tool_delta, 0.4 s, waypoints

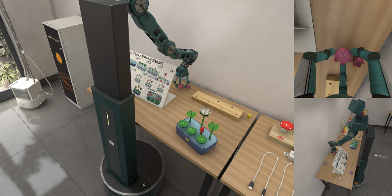R 265 798 1222, 1 100 2, 88 -2 47, 47, tips 0 -32 152, 27 16 152, -28 16 151. Base. Camera 845, 1 61 80, 100 -1 0

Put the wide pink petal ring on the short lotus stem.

R434508489500501448485t500508498i491495497m509495498
